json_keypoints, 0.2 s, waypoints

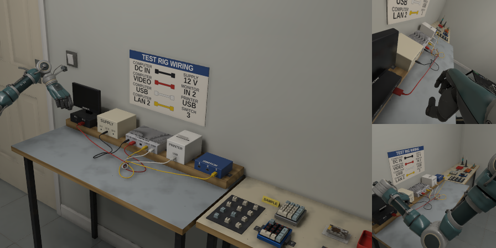R 234 -641 164, 2 -12 -99, -97 -26 2, 15, tips 18 26 106, 17 68 108, 6 43 74, -10 40 66, -21 39 59. Base. Camera -1585 -35 903, 74 -54 -39, -57 -82 5
{"arm": {"points": [231.6, -626.5, 283.1, 250.4, -636.9, 163.8, 216.9, -646.0, 164.4], "thumb": [17.6, 25.8, 106.2], "index": [17.2, 67.7, 107.8], "middle": [6.2, 43.4, 74.2], "ring": [-9.8, 40.4, 65.7], "little": [-21.1, 38.9, 59.5]}, "base": [0.0, 0.0, 0.000]}

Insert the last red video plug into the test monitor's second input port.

{"arm": {"points": [206.8, -616.3, 289.2, 232.7, -623.0, 169.4, 183.1, -636.0, 170.4], "thumb": [15.5, 12.3, 111.2], "index": [15.2, 82.1, 112.8], "middle": [6.2, 43.6, 74.0], "ring": [-9.9, 40.4, 65.2], "little": [-20.8, 39.0, 60.1]}, "base": [0.6, 0.4, 0.000]}
